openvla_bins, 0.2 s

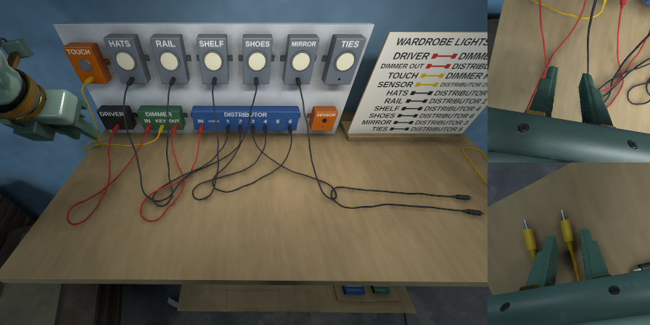R 634 151 473, -12 95 30, -97 -17 16, 26. L -319 -59 435, -1 24 97, 100 1 1, 27. Base. Head 0 45. Camera 469, 0 -71 -71

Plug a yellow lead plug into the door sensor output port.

129 132 129 125 127 125 61 128 128 128 128 128 128 61 128 128 128 128 128
